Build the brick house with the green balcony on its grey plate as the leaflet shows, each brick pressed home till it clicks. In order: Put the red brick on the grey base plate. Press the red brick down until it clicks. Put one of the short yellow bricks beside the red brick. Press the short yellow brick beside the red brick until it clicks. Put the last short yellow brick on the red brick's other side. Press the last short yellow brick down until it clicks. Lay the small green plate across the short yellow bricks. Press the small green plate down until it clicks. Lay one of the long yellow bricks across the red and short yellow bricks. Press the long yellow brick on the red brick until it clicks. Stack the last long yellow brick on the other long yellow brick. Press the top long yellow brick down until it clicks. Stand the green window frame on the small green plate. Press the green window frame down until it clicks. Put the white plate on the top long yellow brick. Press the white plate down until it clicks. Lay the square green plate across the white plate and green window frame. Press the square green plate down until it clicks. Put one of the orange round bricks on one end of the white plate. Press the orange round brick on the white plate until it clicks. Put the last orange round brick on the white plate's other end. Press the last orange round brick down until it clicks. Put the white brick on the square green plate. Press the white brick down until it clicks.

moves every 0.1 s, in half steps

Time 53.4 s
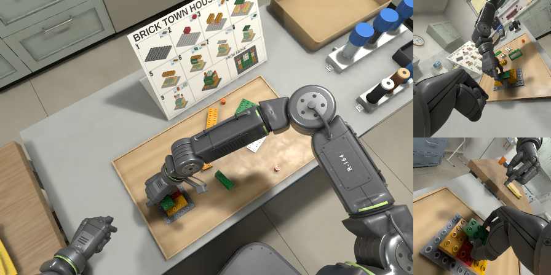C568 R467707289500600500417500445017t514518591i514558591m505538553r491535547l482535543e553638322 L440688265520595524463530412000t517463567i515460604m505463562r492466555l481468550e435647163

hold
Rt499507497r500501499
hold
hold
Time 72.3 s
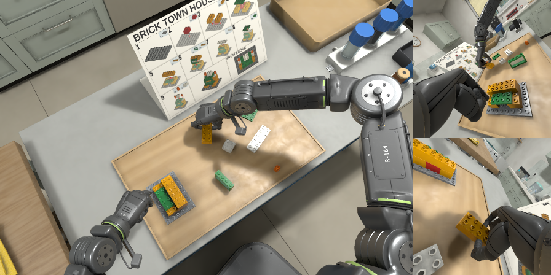C568 R497708341500600500400500499017t514518591i514558592m505537553r492535547l482535543e588638327 L458692280520595525463531412000t517464568i515463603m505463562r492466555l481468550e435646179

R444464381500460500500 L394470408e501508408
R444466378500458500500 L403472416e504504421
R444468378500458500500 L418476426e505504439
R444468378500458500500 L442482447
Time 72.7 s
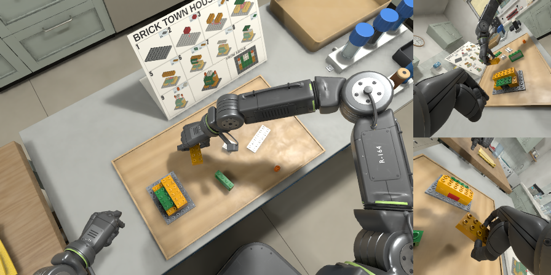C568 R487703322500600501403500477017t514518591i514558592m505537553r492535547l482535543e581634327 L443688267520595525463531413000t517464568i515463603m505463562r492466555l481468550e435647165

R444468378500458500500 L467490468
R445470377497458500500
R445470377497458500500
R451482389497462500500e422498484
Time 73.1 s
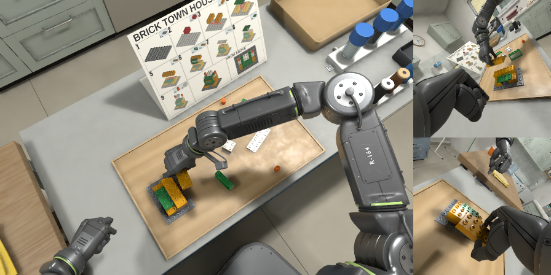C568 R478698303500600500411500455017t514518591i514558592m505537553r492535547l482535543e570633326 L440688265520595525463531412000t517464568i515463603m505463562r492466555l481468550e435648162

R461500411499468502500e434504485
R475514439500478500500e453512490
R488522466e468516493
R496518485
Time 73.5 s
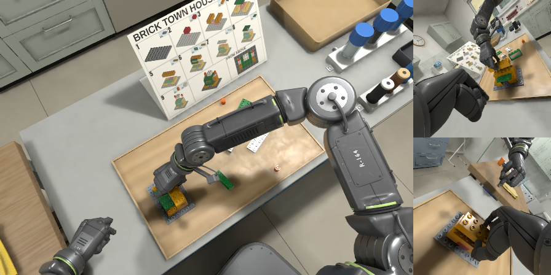C568 R474700293501600501417501445017t514518591i514558592m505537553r492535547l482535543e561633324 L440688265520595525463531412000t517464568i515463603m505463562r492466555l481468550e435647162

R501514496499498502500
hold
R503506500
hold
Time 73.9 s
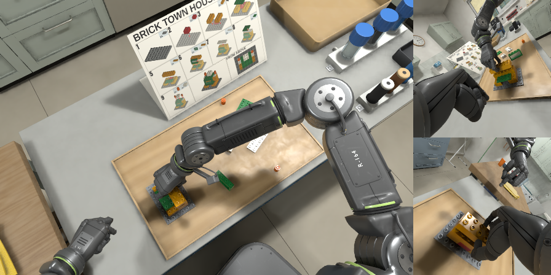C568 R474702293500600500417500444017t514518591i514558592m505537553r492535547l482535543e561635324 L440688265520595525463531412000t517464568i515463603m505463562r492466555l481468550e435648162

hold
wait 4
R503498502 L503498502
hold
hold
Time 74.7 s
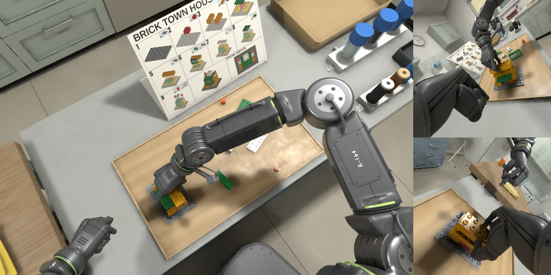C568 R474702293500600500417500444017t514518591i514558592m505537553r492535547l482535543e561635324 L440688265520595525463531412000t517464568i515463603m505463562r492466555l481468550e435648162

R503500500
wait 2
R504502498
R504506498498500499500
R504508498
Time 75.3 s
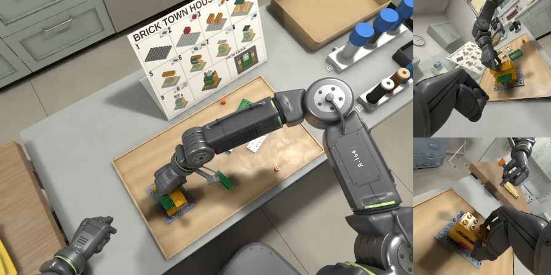C568 R474702293500600500417500444017t514518591i514558592m505537553r492535547l482535543e561635324 L440688265520595525463531412000t517464568i515463603m505463562r492466555l481468550e435648162

R503508500
R501508498
R501506498
R501506498
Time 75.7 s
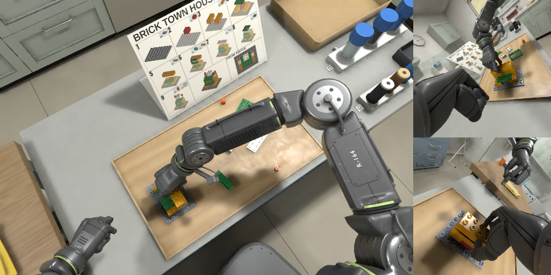C568 R474704293501600499417500444017t514518591i514558592m505537553r492535547l482535543e561636324 L440688265520595525463531412000t517464568i515463603m505463562r492466555l481468550e435648162

R503504500
hold
Rt499506498i502491497r500501499
hold
hold
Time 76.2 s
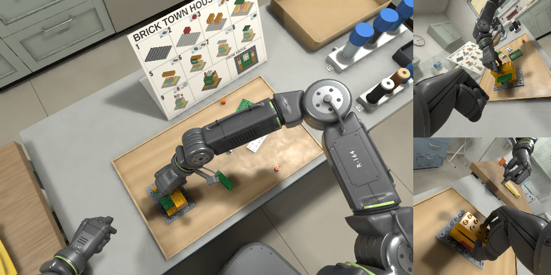C568 R474704293500600499417500444017t514519591i515558592m505537553r492536547l482535543e560636324 L440688265520595525463531412000t517464568i515463603m505463562r492466555l481468550e435648162

hold
R503504500
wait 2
R503498500500504500500
R503494500499506502500
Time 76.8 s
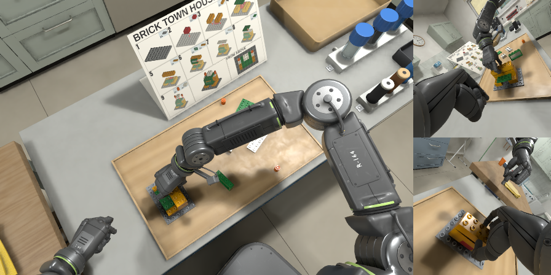C568 R474704293500600499417500445017t513519591i515558592m505537553r492536547l482535543e560636324 L440688265520595525463531412000t517464568i515463603m505463562r492466555l481468550e435648162

hold
hold
hold
R503500500
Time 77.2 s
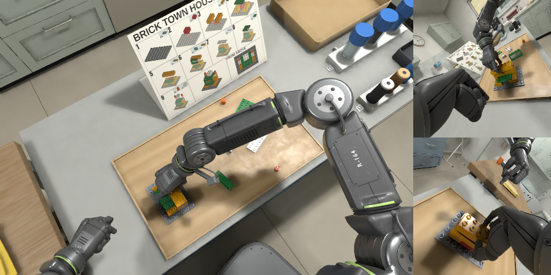C568 R474703293500600499416499447017t513519591i515558592m505537553r492536547l482535543e561636324 L440688265520595525463531412000t517464568i515463603m505463562r492466555l481468550e435648162

R501502498
R501504498
hold
R504502498
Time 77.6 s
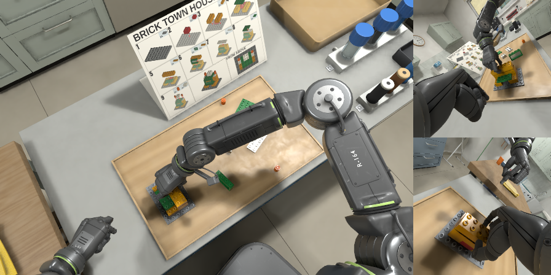C568 R474704293500600499416499447017t513519591i515558592m505537553r492536547l482535543e561636324 L440687265520595525463531412000t517464568i515463603m505463562r492466555l481468550e435648162

hold
R506500499
R504500501
R503500502
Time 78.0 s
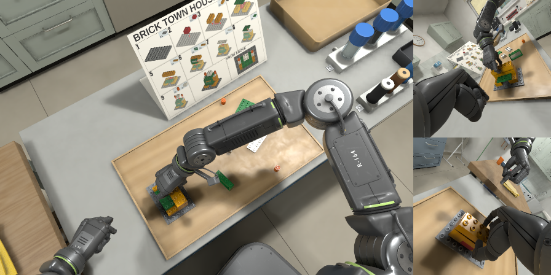C568 R474704293500600499416499447017t513519591i515558592m505537553r492536547l482535543e561636324 L440688265520595525463531412000t517464568i515463603m505463562r492466555l481468550e435648162

R502502501
hold
R501504498
hold
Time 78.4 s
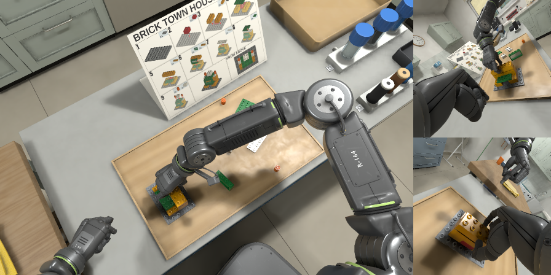C568 R474704293500600499415499447017t513519591i515558592m505537553r492536547l482535543e561636324 L440687265520595525463531412000t517464568i515463603m505463562r492466555l481468550e435648162

Rt501506498
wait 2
Rt500503499i500495499
R501500498t499500500i500499500
R501498498t500499500i500501500
R501496498t500498500i500502500 L506500502
R501494498t500497500i500502500 L524502518
R504488498t500497500i500503500 L547504537
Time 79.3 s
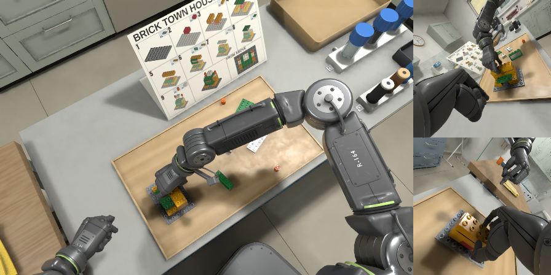C568 R474704293500600499416499446020t513516591i515560592m505537553r492536547l482535543e561636324 L442688266520595525463531412000t517464568i515463603m505463562r492466555l481468550e435648163

R512472501t498494500i499506500m500499503r500499503l500500502 L573506559
R528458506502496501500t500497500m500500505l500499502 L592508574e495486571
R561458515502490501500m500500505r500498506l501498505e559482511 L603508582
R593466522502484501500i499501499m500500505r500500504l500499503 L608508586
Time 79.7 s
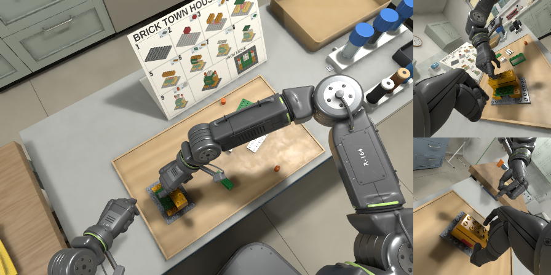C568 R477699294499600499416499445027t512512591i514566592m505537557r492535550l482534545e565634325 L453689276520595525463531412000t517464568i515463603m505463562r492466555l481468550e435646172

R620482530501480498500m500500504r500500502 L608512586
R633494532501478498500t501503500i500497500m500500504r500500504l500500503 L605514583
R638506533501476498500t501505500i501495500r500499503 L587522567e514482588
R632514531501478498500 L563528549
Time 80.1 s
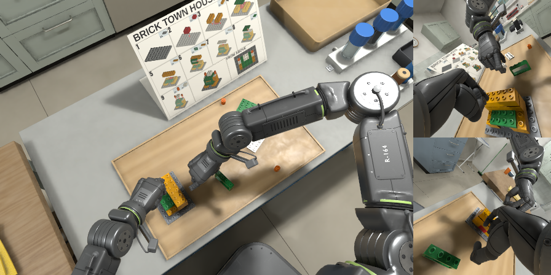C568 R499697300499600500424499435022t514515591i514562592m505537562r492534555l482533549e584636327 L471692291520595524463530412000t517464568i515463603m505463562r492466555l481468550e436643188

R603526522500482497500i500496500 L537530527
R569534514500486497500 L519524512
R536534505t500501500
R516526502t499498500i500499500e503506500
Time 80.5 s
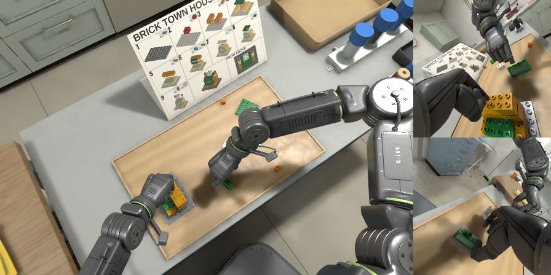C568 R510702303500600500429500430018t514518591i514560592m505537562r492534555l482533550e596640327 L474696293520595525463531412000t517464568i515463603m505463562r492466555l481468550e437643193

R506516499t500502499i501496499m500500499r500500499 L500502497
Rt500500499i500499500m500499500r499500500
Rt501502500i500501500r500500501
Rr500500501
hold
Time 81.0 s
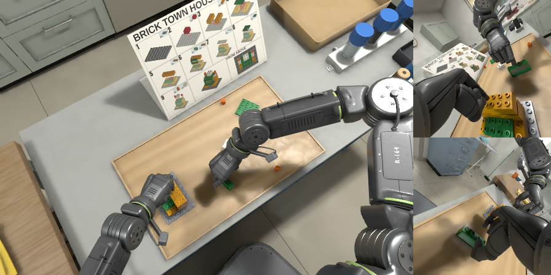C568 R510704303500600500429500429016t514519591i514559591m505536562r492534556l482533550e596640327 L474696293520595525463531412000t517464568i515463603m505463562r492466555l481468550e437643193

hold
hold
hold
R500498497 L501498496
R498498496 L499498494
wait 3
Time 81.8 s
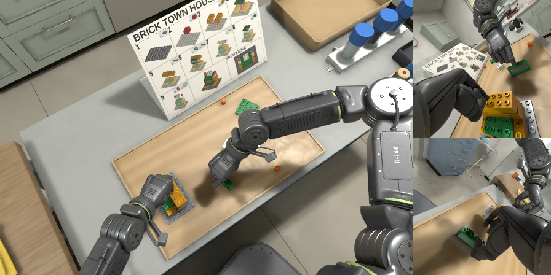C568 R510704303500600500429500429016t514519591i514560591m505536562r492534556l482533550e596640327 L474696293520595525463531412000t517464568i515463603m505463562r492466555l481468550e437643193

hold
L501508498
L500518497
L498530496
R501502498 L498536493
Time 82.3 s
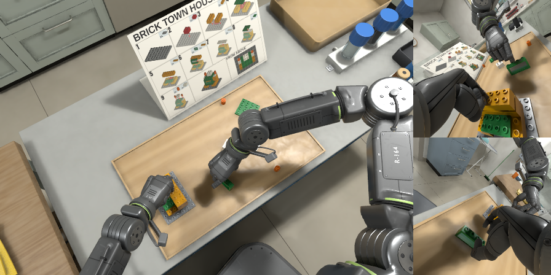C568 R510704302500600500429500429016t514519591i514560591m505536562r492534556l482533550e596640327 L473699293520595525463531413000t517464568i515463603m505463562r492466555l481468550e437644193

R501512498 L498538493
R501526498 L499542492
R498536499 L498546493i499499500
R496538502t500503500i500497500 Li499499500
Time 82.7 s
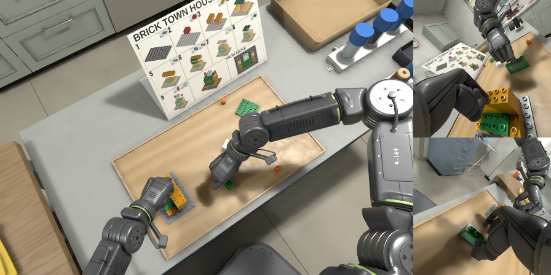C568 R511707302500600500429500429016t514519591i514560591m505536562r492534556l482533550e595641327 L473700292520594527463533413000t517464568i515461604m505463562r492466555l481468550e437647192

R496532502t500505500i500495500 L500532497i499499500
R496522502 L500522500i499499500
R496512502i500495500 L500512503i499499500
Rt500502500i500495500 L500502503
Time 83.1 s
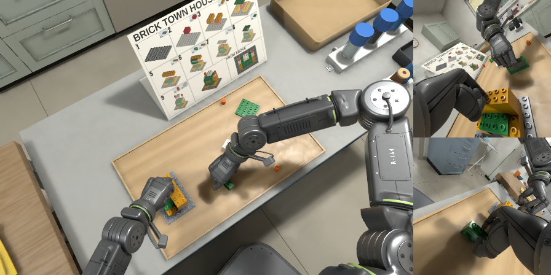C568 R510711302500600500429500429009t514524591i515554592m505536562r492534556l482533550e594643327 L473699293520594526463532413000t517463568i515461604m505463562r492466555l481468550e437647192

Ri500495500m500501500 L500490503e501480508
Rt500502500i501495500 L502480501
Rt500503500i501495500 L503478500
Rt500500499i500498499 Li500498501
